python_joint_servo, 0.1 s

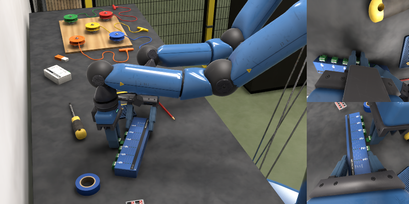R joints -26 29 68 39 -74 119, 570 172 880, 7 70 -71, 99 -11 -1, 60. L joints 1 41 56 -1 -104 -8, 639 230 865, -12 2 -99, -12 -99 0, 15. Torso joints 670. Base. Camera 475 1090 1565, 5 -84 -54, -100 -6 0
right.servo_j([-0.454, 0.504, 1.193, 0.676, -1.286, 2.078])
right.gripper.move(0.060)
left.servo_j([0.018, 0.715, 0.980, -0.021, -1.814, -0.143])
left.gripper.move(0.015)
torso.move(0.670)
base.move(0.000, 0.000, 0.000)

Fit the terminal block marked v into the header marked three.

right.servo_j([-0.454, 0.505, 1.188, 0.677, -1.283, 2.075])
right.gripper.move(0.050)
left.servo_j([0.018, 0.704, 0.999, -0.021, -1.822, -0.144])
left.gripper.move(0.000)
